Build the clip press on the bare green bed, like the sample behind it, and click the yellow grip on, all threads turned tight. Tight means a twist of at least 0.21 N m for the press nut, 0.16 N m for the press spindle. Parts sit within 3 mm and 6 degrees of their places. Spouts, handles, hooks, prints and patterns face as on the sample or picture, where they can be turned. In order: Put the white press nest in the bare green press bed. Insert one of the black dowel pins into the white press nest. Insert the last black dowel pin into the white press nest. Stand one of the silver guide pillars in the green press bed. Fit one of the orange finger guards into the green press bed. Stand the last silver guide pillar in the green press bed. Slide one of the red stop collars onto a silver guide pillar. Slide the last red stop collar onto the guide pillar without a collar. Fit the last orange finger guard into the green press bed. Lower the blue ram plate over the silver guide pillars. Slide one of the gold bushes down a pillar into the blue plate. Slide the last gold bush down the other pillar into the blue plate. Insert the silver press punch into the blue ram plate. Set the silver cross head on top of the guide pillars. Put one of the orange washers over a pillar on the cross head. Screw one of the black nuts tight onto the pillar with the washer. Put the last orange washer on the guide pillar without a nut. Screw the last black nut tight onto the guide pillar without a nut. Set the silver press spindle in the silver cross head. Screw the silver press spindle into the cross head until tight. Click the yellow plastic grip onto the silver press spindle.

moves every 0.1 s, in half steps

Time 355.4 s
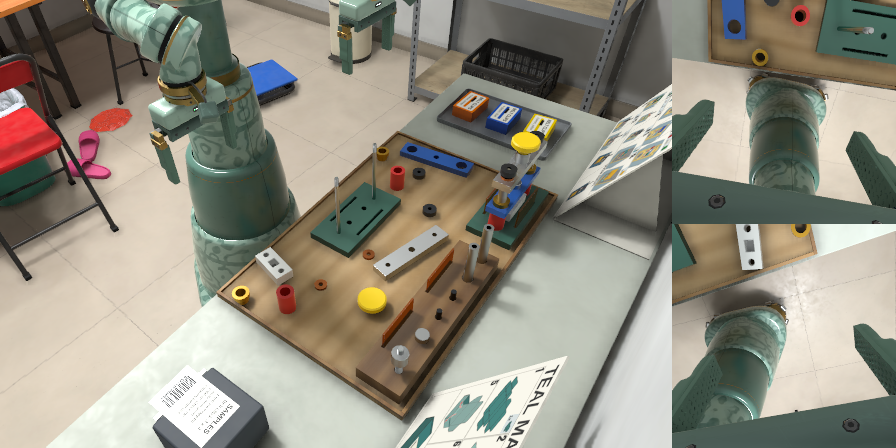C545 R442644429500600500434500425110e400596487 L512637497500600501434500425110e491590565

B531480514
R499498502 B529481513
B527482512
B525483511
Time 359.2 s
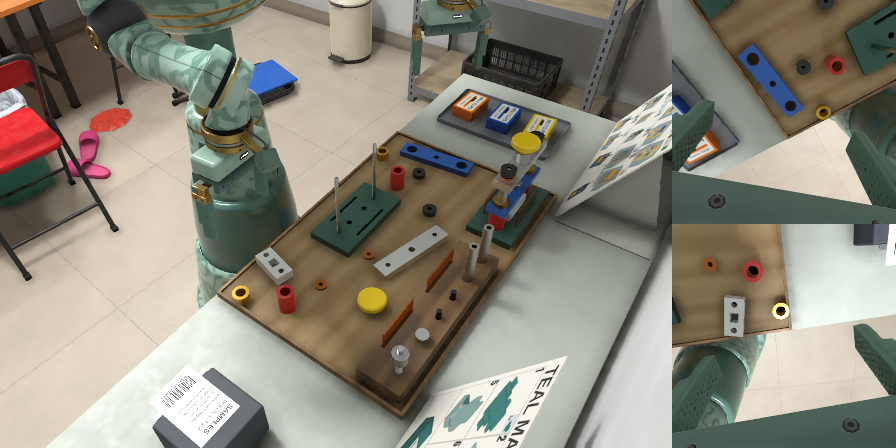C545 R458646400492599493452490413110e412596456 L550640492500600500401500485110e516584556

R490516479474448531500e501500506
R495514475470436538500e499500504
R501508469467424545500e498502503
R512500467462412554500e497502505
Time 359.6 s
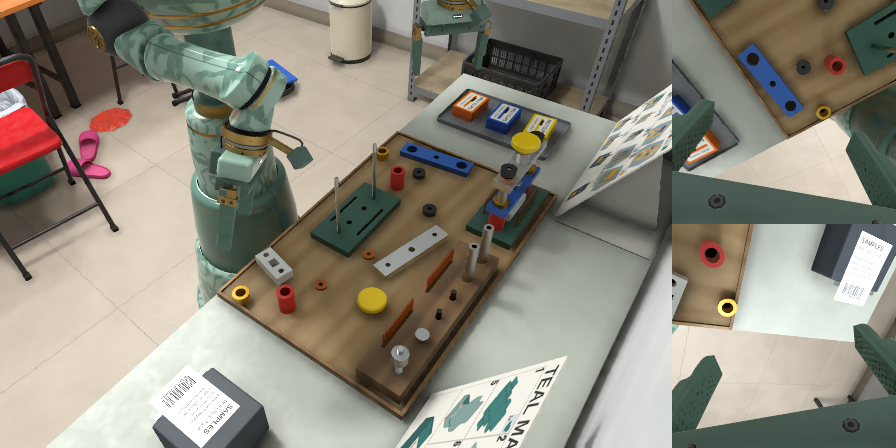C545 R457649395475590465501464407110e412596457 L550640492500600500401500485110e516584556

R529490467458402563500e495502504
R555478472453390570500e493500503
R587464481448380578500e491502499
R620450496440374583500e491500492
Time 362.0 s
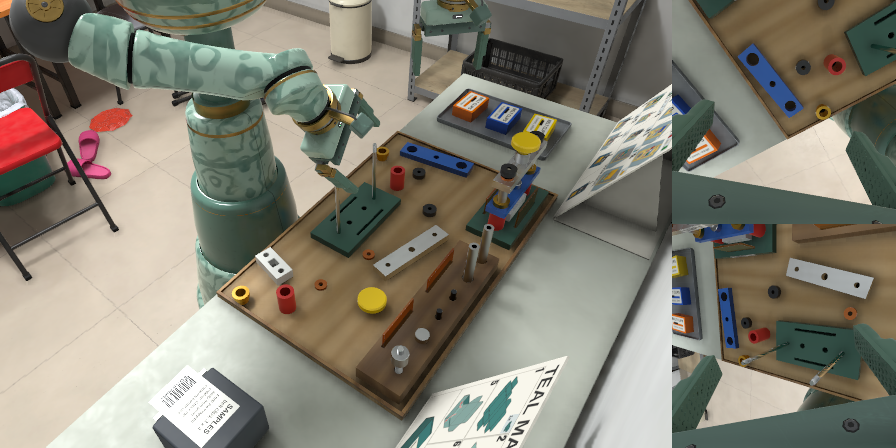C545 R508642429546583531468549419110e414571408 L550640492500600500401500485110e516584556

R432502440461450529500e507468476
R437496439465456527500
R445490442469462525500
R452486446473468523500
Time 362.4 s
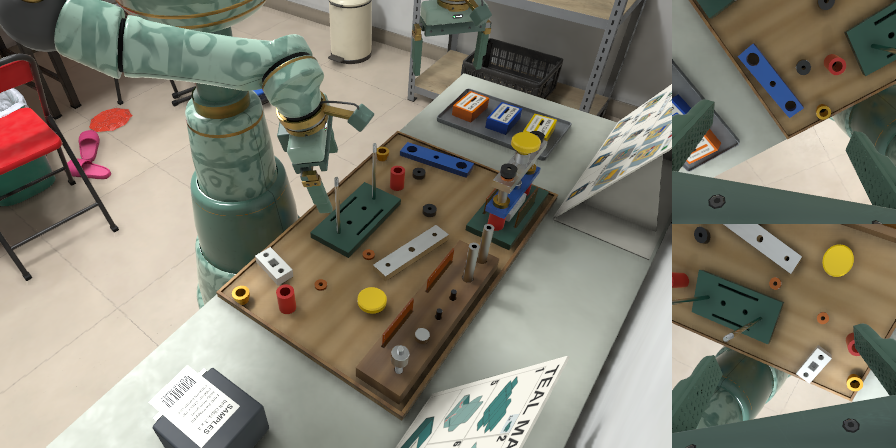C545 R493643416519597517493518402110e415565403 L550640492500600500401500485110e516584556

R460484452477474521500
R467486459482478517500
R475488469487484513500
R484490477491490511500
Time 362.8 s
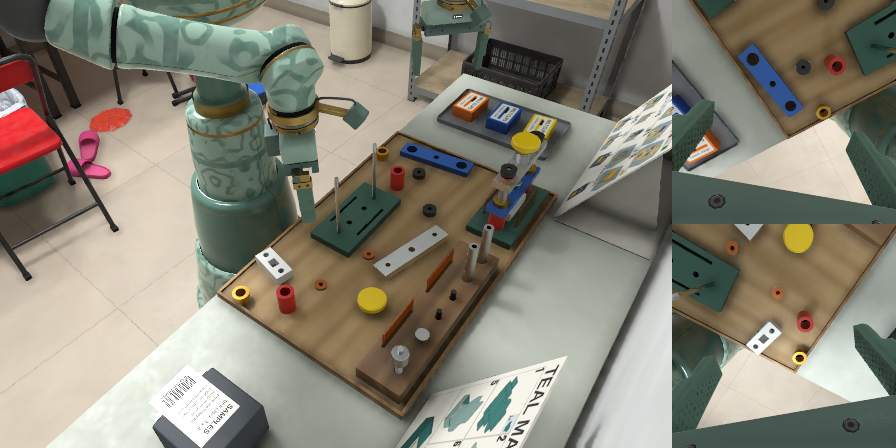C545 R485640406503600502511502401110e415561401 L550640492500600500401500485110e516584556

R489494488496494507500
hold
hold
R502498501
hold
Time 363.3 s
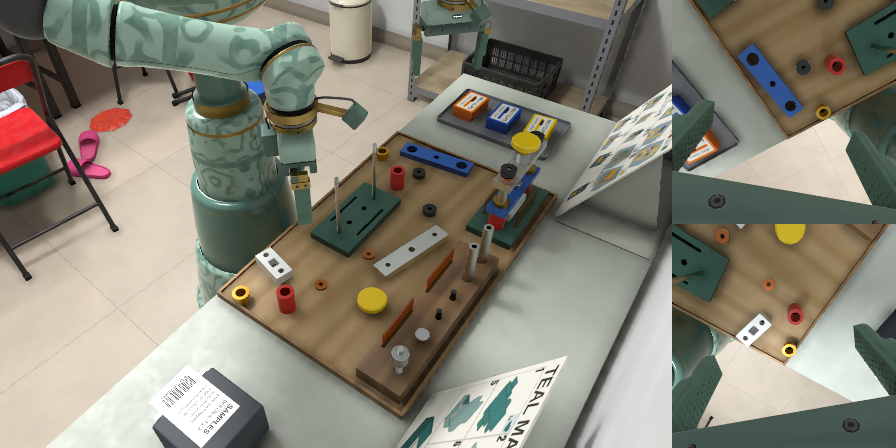C545 R483640404500600500514500401110e415560400 L550640492500600500401500485110e516584556

hold
hold
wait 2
Re497508501
L500498500
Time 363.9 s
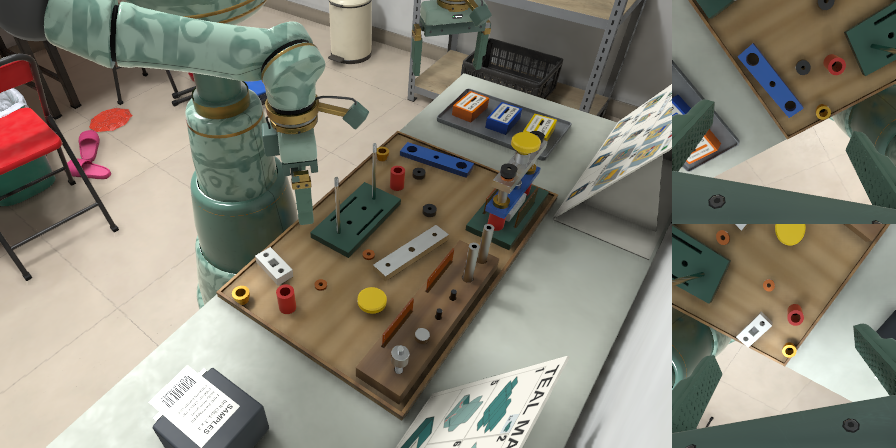C545 R484639404500600500514500401110e415561400 L550640492500600500401500485110e516584556

Re497510498 Le503512502
Re496510495 Le503514502
R497498501e497512493 L499498502e503518502
R500496500e497510493 Le503516502
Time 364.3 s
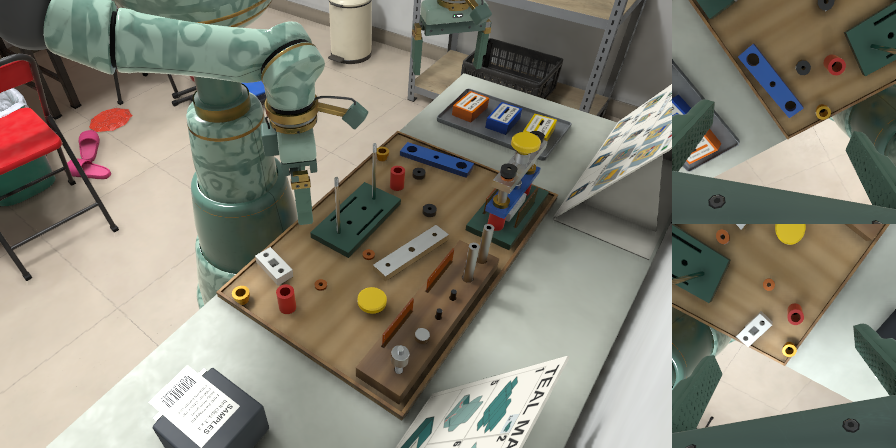C545 R483639404500600500514500401110e414563400 L550639492500600500401500485110e516587556

Re497512493 Le503520502
Re498512492 Le506522502
Re497514491 Le506524502
Re497516491 Le507526500
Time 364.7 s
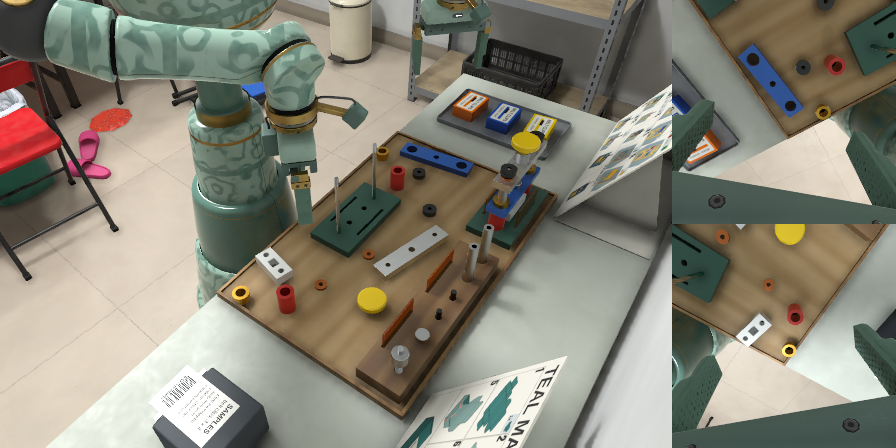C545 R484639404500600500514500401110e414565398 L550639492500600500401500485110e518591557

Re497518491 Le509526501
Re497520491 Le512528501
Re497520491 Le512528501
R499498502e498520489 Le513530499
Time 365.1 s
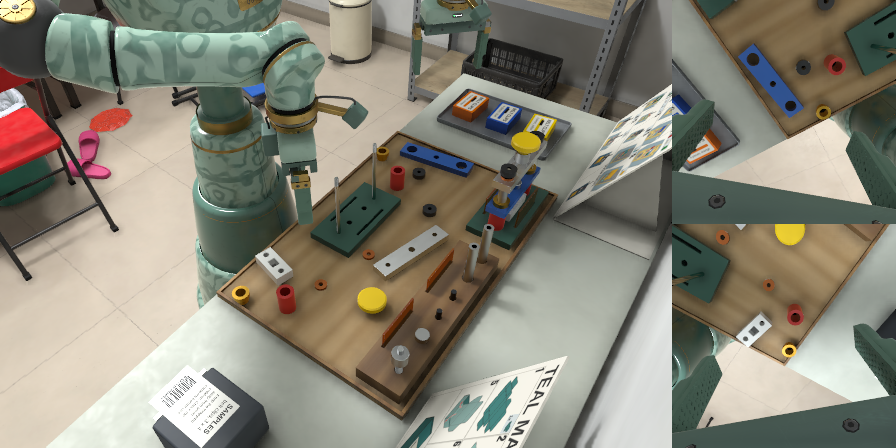C545 R484639404500600500514500401110e413570396 L550639492500600500401500485110e520597557

Re498520489 Le514530500
Re499522490 Le519528501
Re499522490 Le521526502
Re499522490 L499500502500502500500e522524503
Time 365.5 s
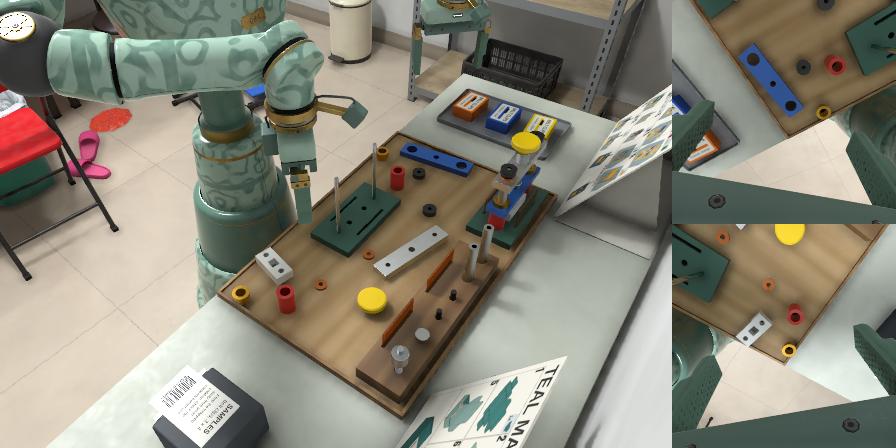C545 R484639404500600500514500401110e412574394 L550639492500600500401500485110e523603557

Re499522490 Le527520503
Re502520489 Le528516504
Re502520489 L500498500e529514503
Re501520491 Le531512504
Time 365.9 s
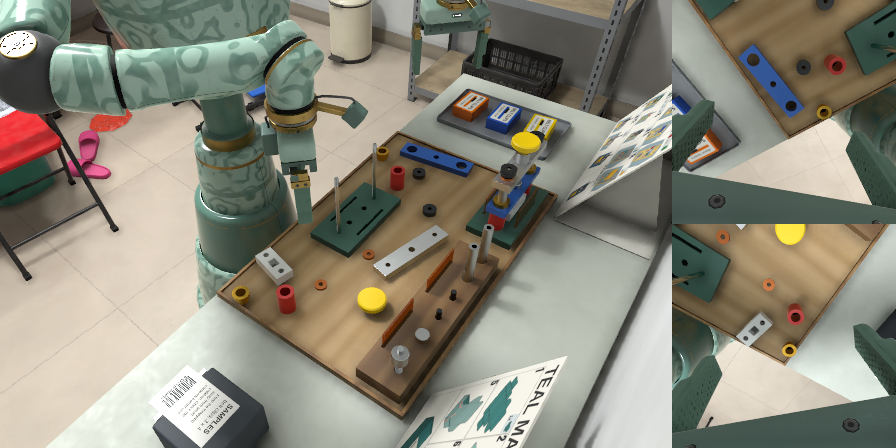C545 R484639404500600500514500401110e412579391 L550639492500600500401500486110e529607558

Re501520491 Le531510504
Re501520491 Le531508504
Re503520492 L499500502500500500500e531506504
Re504520491 Le531506504
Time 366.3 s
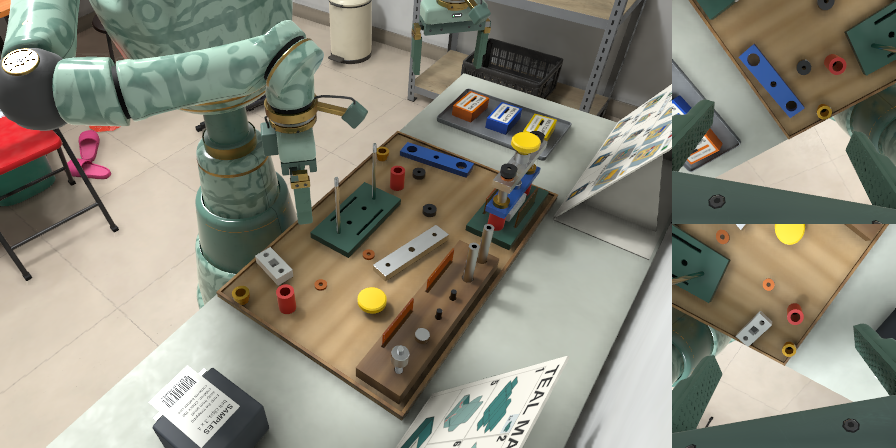C545 R484639404500600500514500401110e412583389 L550639492500600500401500486110e536609559

Re504520491 Le531506504
Re504520491 Le531504501
Re504520491 Le529502500
Re504520491 Le526504501
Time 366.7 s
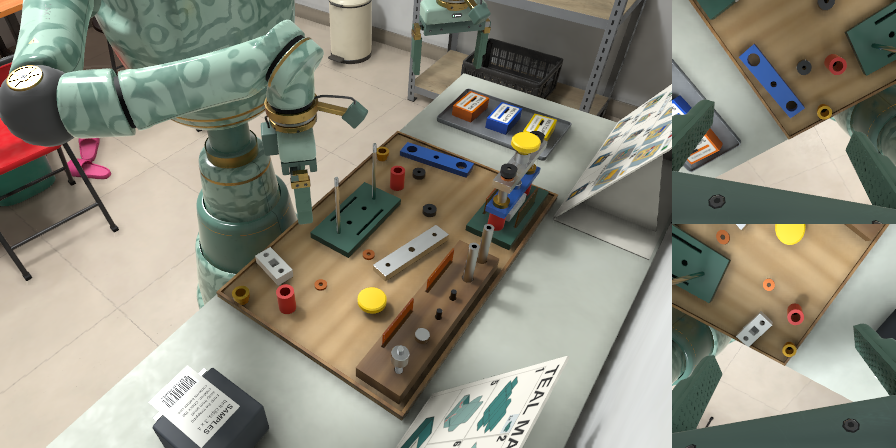C545 R484639404500600500514500401110e413587387 L550639492500600500401500486110e542610559

Re506518492 Le526504501
R499500502e506518492 Le524504499
Re506518492 Le523502498
Re506518492 Le523502498
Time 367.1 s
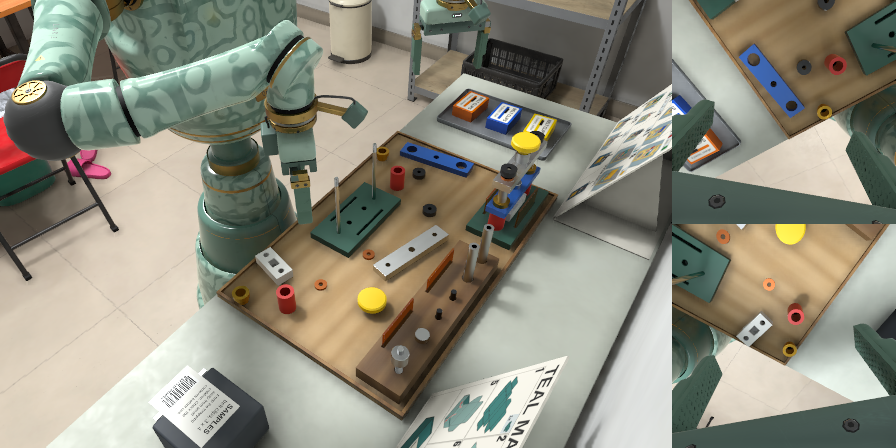C545 R484639404500600500514500401110e414591386 L550639492500600500401500486110e547611559

Re506518492 Le523504498
Re506520492 L499500502e521504497
Re507518493 Le519504496
Re506516494 Le517504497
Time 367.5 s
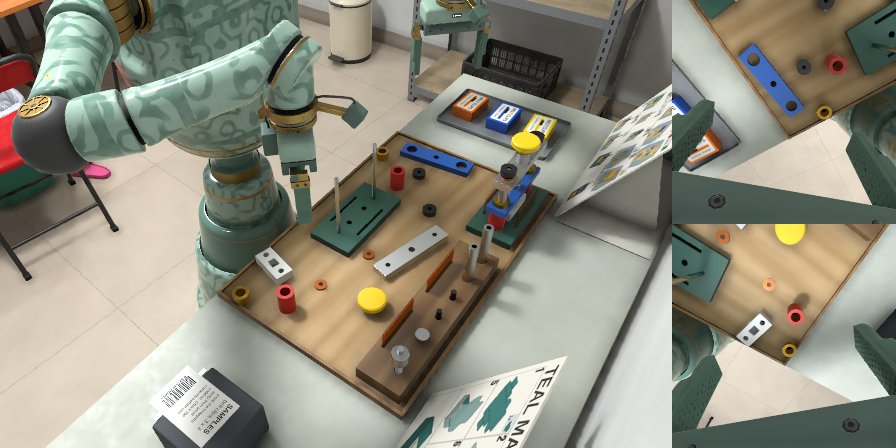C545 R484639404500600500514500401110e415595384 L550639492500600500401500486110e552612559

Re506512494 Le514502497
Re505510496 Le511502498
R497502501e505510496 L500502500e509504497
Re505510496 L500502500e508504498
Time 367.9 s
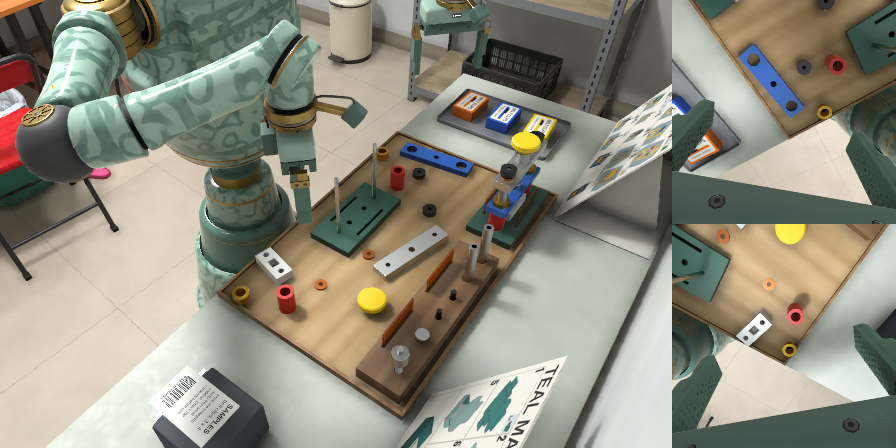C545 R483639404500600500514500401110e415598383 L550640492500600500401500486110e554613559

R500502500e505510496 Le507502497
Re504508498 Le507502497
hold
Re503504499 L499502502e504502498
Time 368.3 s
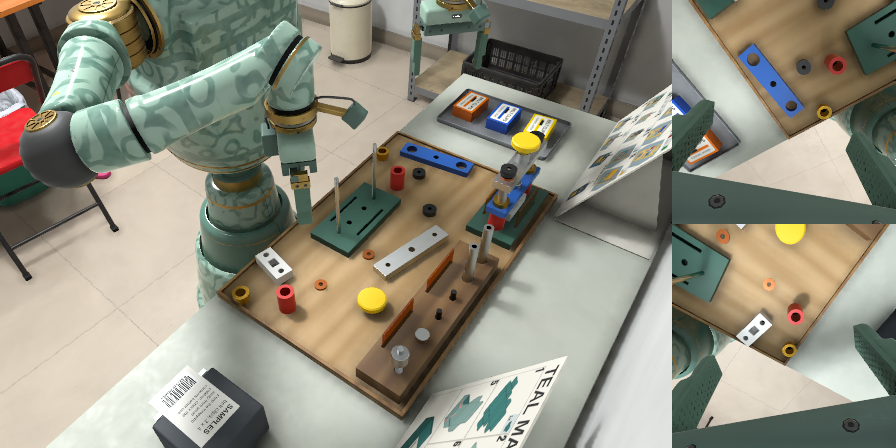C545 R484639404500600500514500401110e416599382 L550639492500600499401500486110e556613559

Le503502499
hold
hold
hold
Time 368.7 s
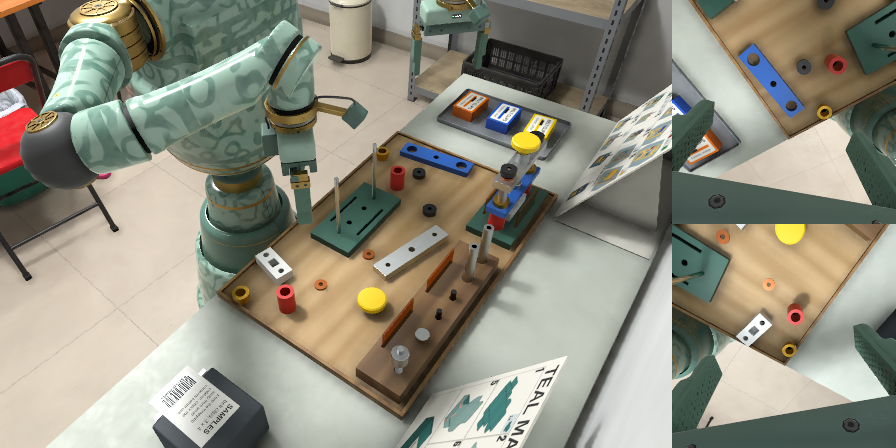C545 R484639404500600500514500401110e416599382 L550640492500600500401500486110e556613559

hold
R494506506499504502460
R488512511499510502460
R482528517500518500460
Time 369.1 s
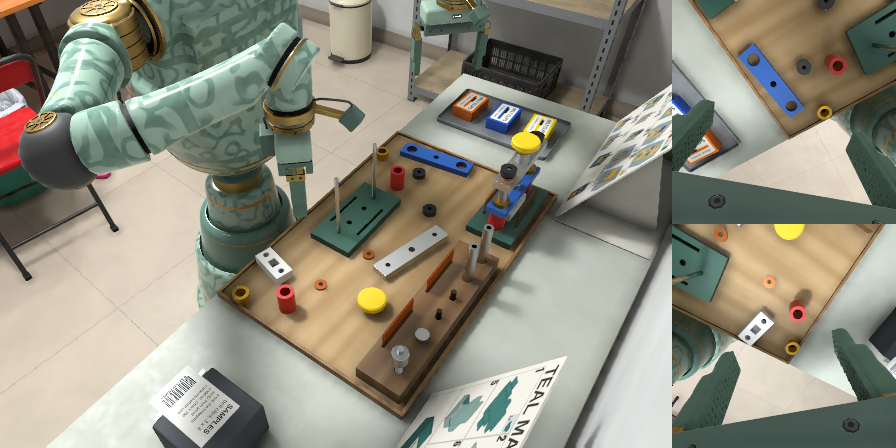C545 R482641406500600500509500400070e415600382 L550640492500600499401500486110e556613559

R477546521500526500483
R473560523500532500500
R472566527500536500500
R472568527500536500500
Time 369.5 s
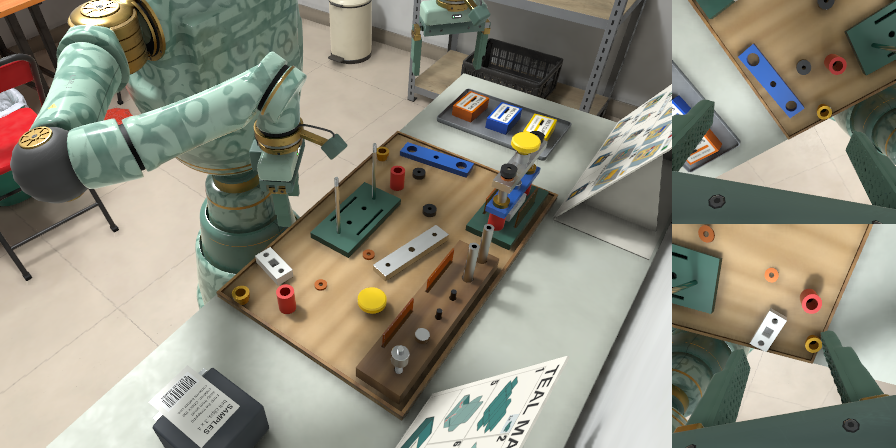C545 R477654411500600500485500401060e411604382 L550640492500600499401500486110e556613559

R472570527500536500500
R472572524500536500500
R472572524500536500500
R473570526500536500500e483542503
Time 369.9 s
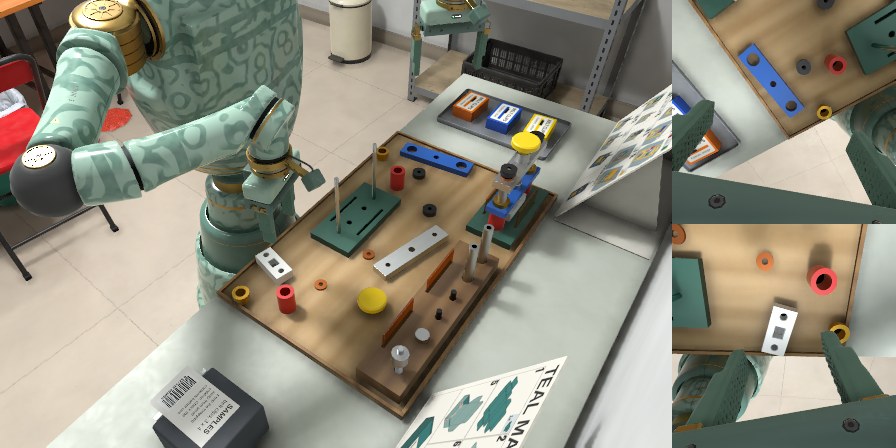C545 R471670416499600500459499409060e408611382 L550640492500600499401500486110e556613559

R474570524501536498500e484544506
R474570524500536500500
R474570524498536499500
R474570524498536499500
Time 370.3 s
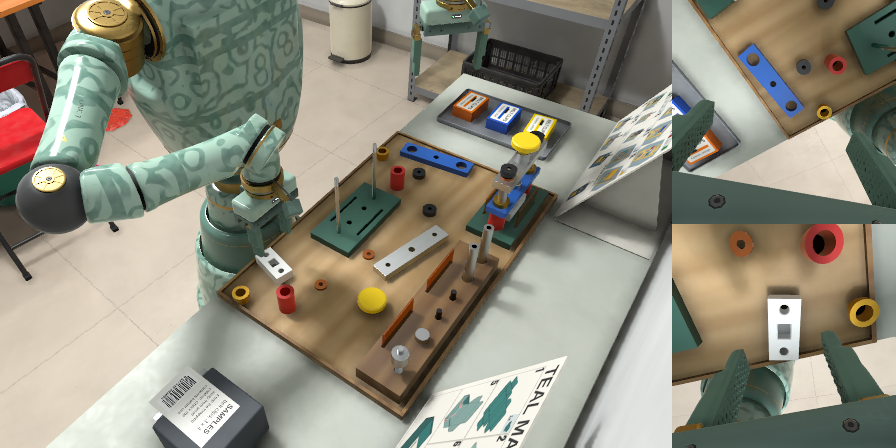C545 R465685421500600499436499423060e405620383 L550640492500600500401500486110e556613559

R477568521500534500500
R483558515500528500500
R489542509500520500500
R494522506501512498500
